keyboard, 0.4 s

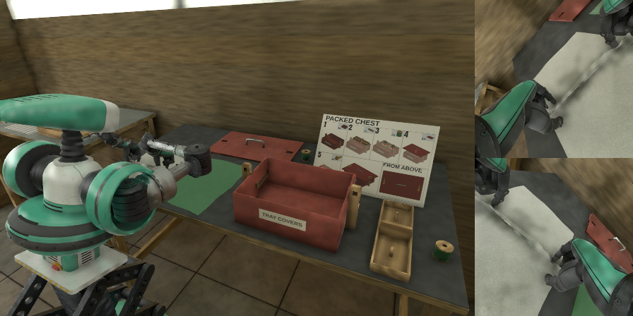R -394 683 1213, -1 100 -1, 31 1 95, 17, tips 15 26 125, 15 71 126, 6 44 74, -10 40 66, -21 39 59. L -571 683 1311, -1 100 -1, -63 -1 -78, 18, tips 15 -25 125, 14 -71 126, 6 -44 74, -10 -40 66, -21 -39 60. Base. Camera 1499, -3 47 88, 100 6 0

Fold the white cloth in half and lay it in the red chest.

R> a5 s6 x17 thumb 1 12 -4 index 2 -14 -4 middle 0 0 -5 ring 0 0 -4 little 1 1 -4 L> a2 s8 x14 thumb 0 -6 -1 index 1 4 -1 middle 0 0 -1 ring 0 0 -2
